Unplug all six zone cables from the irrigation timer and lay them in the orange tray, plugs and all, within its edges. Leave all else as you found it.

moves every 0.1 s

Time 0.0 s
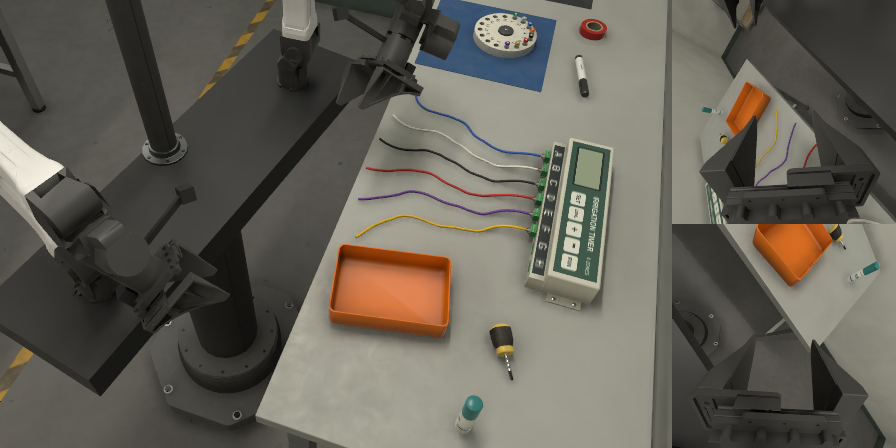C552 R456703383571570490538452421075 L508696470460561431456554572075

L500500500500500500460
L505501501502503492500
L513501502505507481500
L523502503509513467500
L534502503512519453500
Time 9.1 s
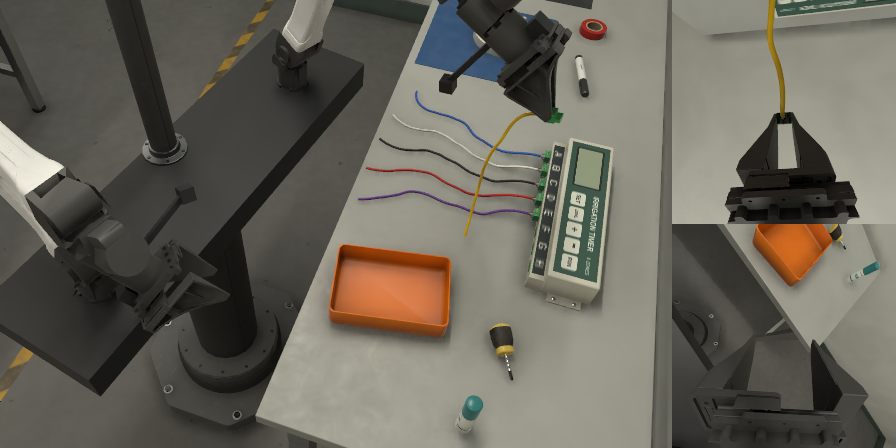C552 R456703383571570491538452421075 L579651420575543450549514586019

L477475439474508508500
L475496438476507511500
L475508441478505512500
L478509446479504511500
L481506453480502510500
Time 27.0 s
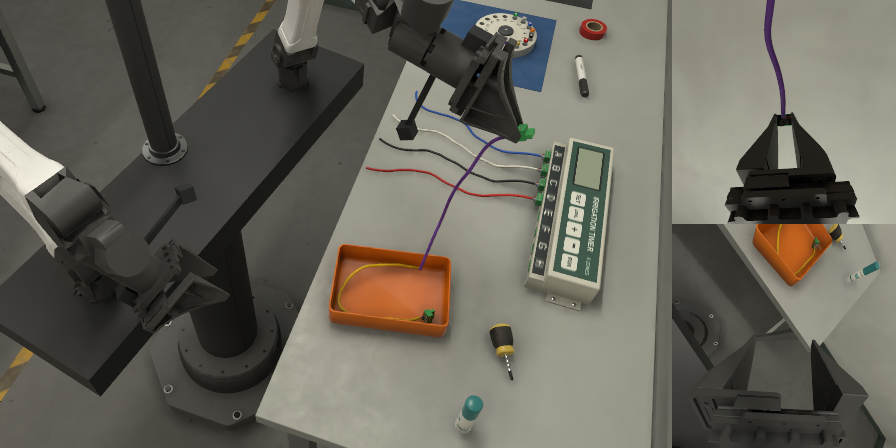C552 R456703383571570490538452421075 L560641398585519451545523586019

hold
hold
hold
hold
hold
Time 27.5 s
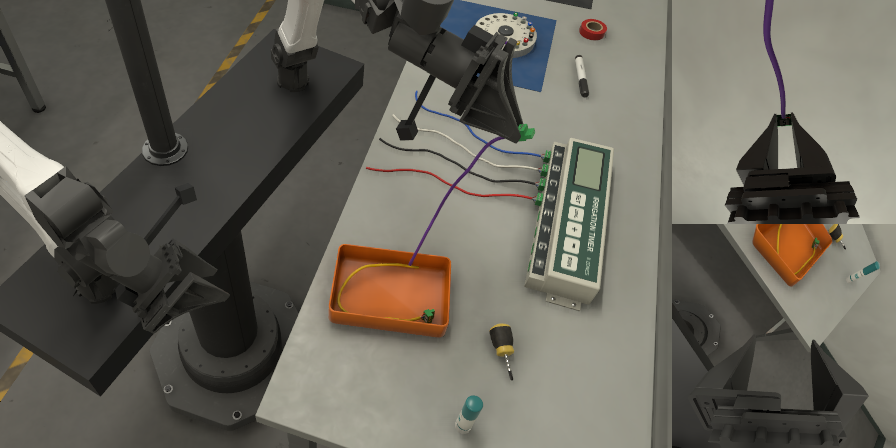C552 R456703383571570490538452421075 L560641398585519451545523586019

hold
hold
hold
hold
hold
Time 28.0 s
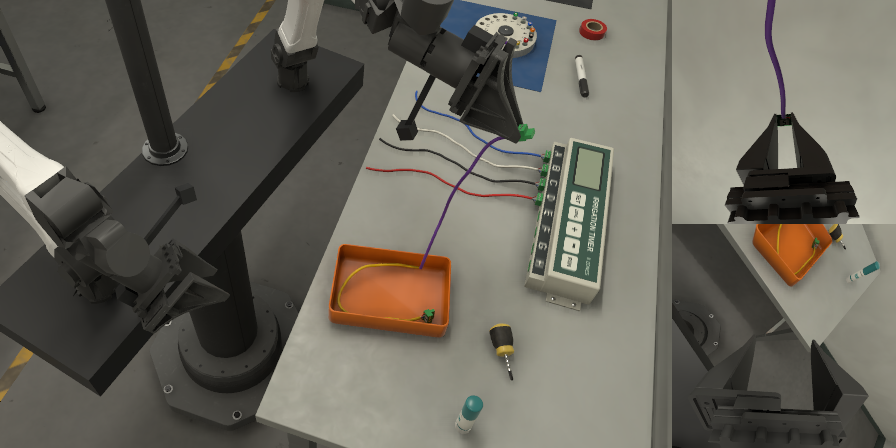C552 R456703383571570490538452421075 L560641398585519451545523586019

hold
hold
hold
hold
L511514494498499503500
L519524494497499507500
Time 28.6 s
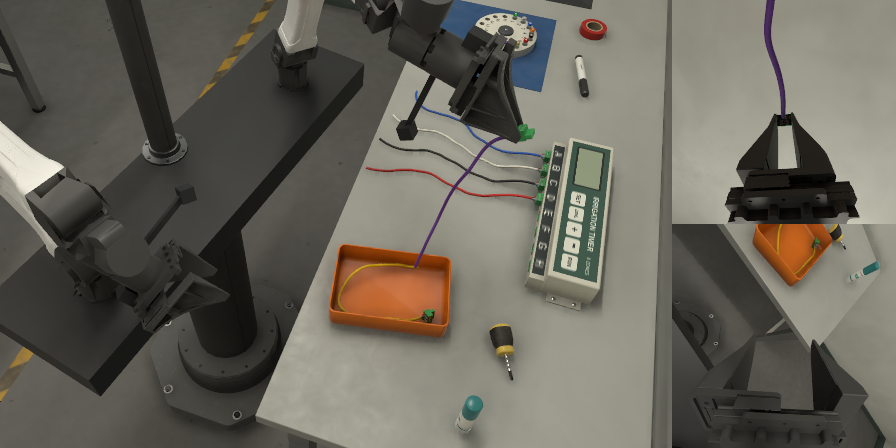C552 R456703383571570490538452421075 L560642398585519451545523586019

L518545494500498511500
L511567493504498515500
L499584496507497518500
L483596497509496521500
L471605498511497523500
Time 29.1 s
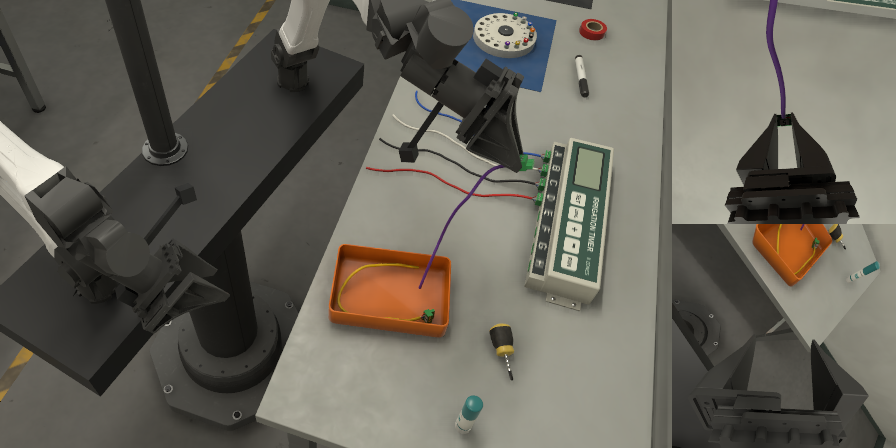C552 R456703383571570491538452421075 L563658397583531454539526588019

L465607497510497525500
L460603494509497524500
L457597492507497524500
L459592492507497523500
L461589491506496522500
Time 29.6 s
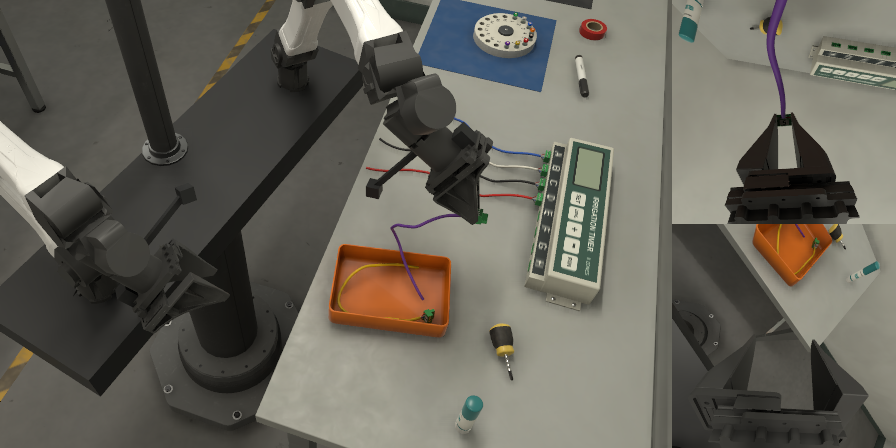C552 R456703383571570490538452421075 L553683396576550459532526591019

L466583488505496521500
L471578485505497519500
L474577486505497519500
L477576486506497518500
L479570486505498517500
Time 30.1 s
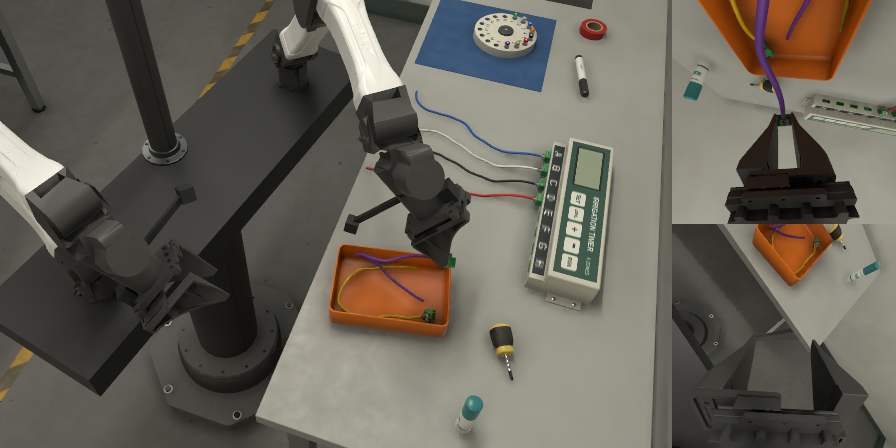C552 R456703383571570490538452421075 L545708392566567466524524594019

L481564486504498516500
L483558488504498514500
L484553489504499512500
L487545490504499510500
L488538492503499509500
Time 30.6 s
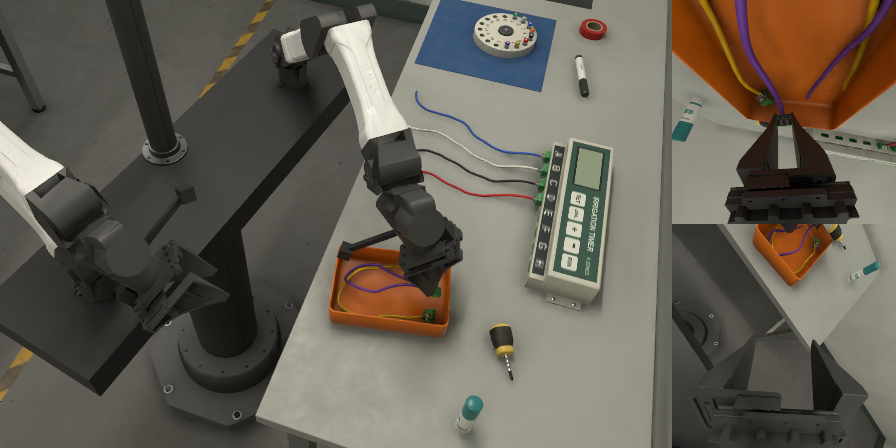C552 R456703383571570490538452421075 L541728389557577472518521596019

L491529493
L492522494
L494515495501500504500
hold
hold
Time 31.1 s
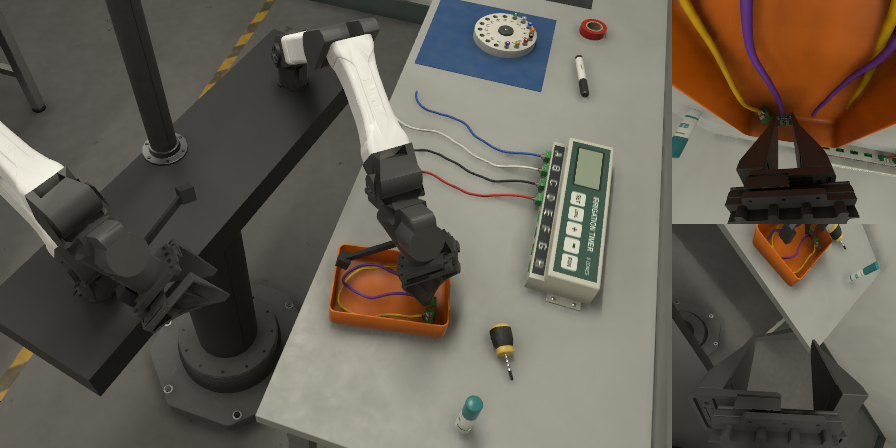C552 R456703383571570490538452421075 L540733388555579473517521596019

hold
L500500500500500500500
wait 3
L499501501500500500516
hold
hold
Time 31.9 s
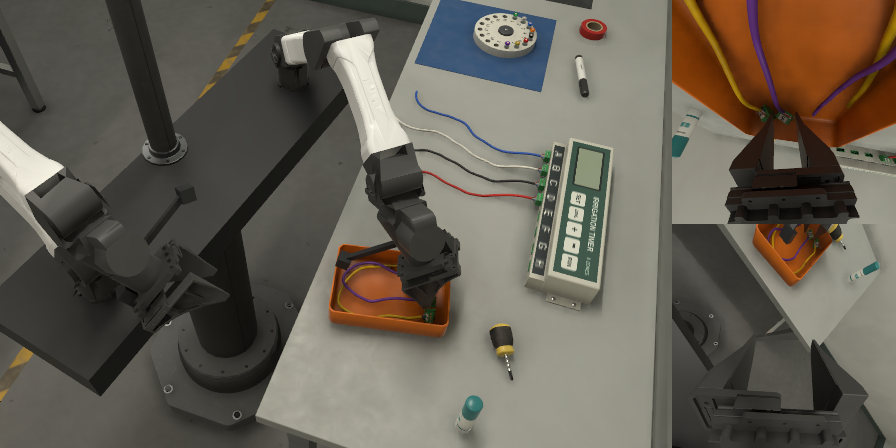C552 R456703383571570490538452421075 L540732388555579473517521596030

hold
L499501500
L500488499499501496500
L502470498498503490500
L503449501497505483500
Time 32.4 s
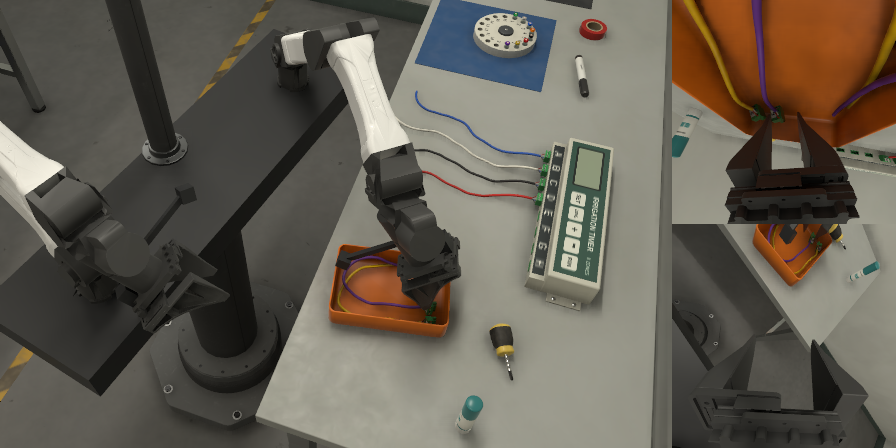C552 R456703383571570490538452421075 L540732388555579473517521596035

L505427506496507477500
L514410515494508473500
L527405526493508471500
L539417539494507474500
L545438551497507478500
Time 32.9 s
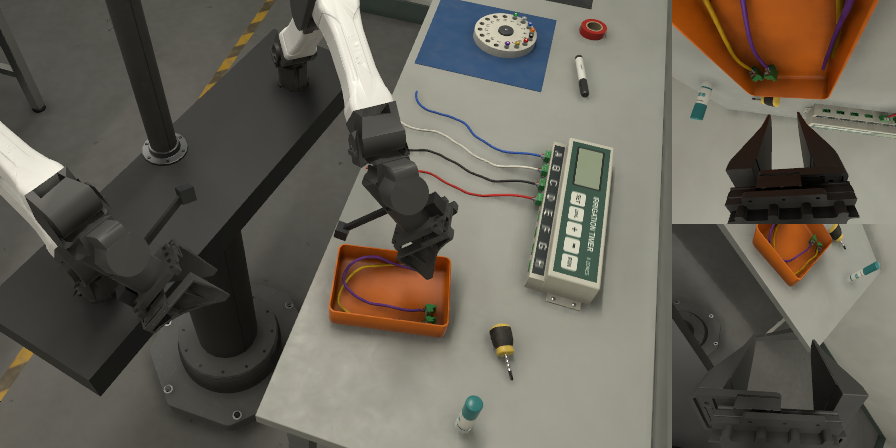C552 R456703383571570490538452421075 L542712394568565466529519594035

L552463562501506482500
L557482569503504485500
L557493570505504488500
L554498566504505490500
L553499562503506491500
